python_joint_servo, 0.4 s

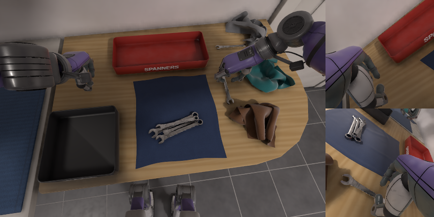R joints 87 57 -77 85 112 -62 -79, 474 -226 21, 0 1 -100, -5 100 1, 11, tips 17 29 106, 17 65 108, 6 44 74, -10 40 66. L joints 120 67 -119 136 30 -66 90, 431 215 87, 0 0 -100, -100 -5 0, 6, tips 18 -32 107, 18 -62 108, 6 -44 74, -10 -40 66. Torso joints 390. Base. Head 0 66. Camera 159 0 496, 41 0 -91, 0 -100 0
right.servo_j([1.517, 0.993, -1.349, 1.487, 1.956, -1.081, -1.385])
right.gripper.move(0.011)
right.move_thumb(0.017, 0.029, 0.106)
right.move_index(0.017, 0.065, 0.108)
right.move_middle(0.006, 0.044, 0.074)
right.move_ring(-0.010, 0.040, 0.066)
left.servo_j([2.091, 1.174, -2.070, 2.365, 0.518, -1.144, 1.572])
left.gripper.move(0.006)
left.move_thumb(0.018, -0.032, 0.107)
left.move_index(0.018, -0.062, 0.108)
left.move_middle(0.006, -0.044, 0.074)
left.move_ring(-0.010, -0.040, 0.066)
torso.move(0.390)
base.move(0.000, 0.000, 0.000)
head.move(-0.001, 1.153)

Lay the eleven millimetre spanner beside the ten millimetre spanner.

right.servo_j([1.509, 0.995, -1.350, 1.487, 1.951, -1.073, -1.388])
left.move_index(0.018, -0.062, 0.107)
left.move_ring(-0.010, -0.041, 0.066)
head.move(-0.001, 1.150)
